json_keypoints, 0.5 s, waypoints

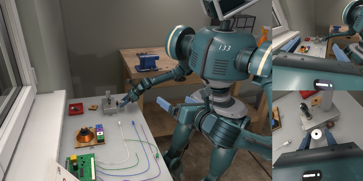R 241 -482 53, 55 -49 -68, -67 -74 0, 47. L 446 79 402, -25 -97 -8, -94 26 -23, 110. Base. Camera 942 442 757, -59 -66 -47, -75 66 0
{"right": {"points": [175.8, -422.4, 134.1, 264.1, -456.8, 53.1, 218.7, -506.7, 52.9]}, "left": {"points": [475.7, 195.3, 411.4, 384.7, 96.4, 387.4, 506.7, 62.5, 416.8]}, "base": [0.0, 0.0, 0.000]}

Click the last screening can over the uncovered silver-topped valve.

{"right": {"points": [181.0, -425.5, 124.9, 260.3, -470.1, 43.9, 231.2, -501.1, 43.7]}, "left": {"points": [475.4, 195.7, 410.6, 384.4, 96.9, 386.7, 506.4, 62.9, 416.1]}, "base": [0.3, 0.1, 0.000]}
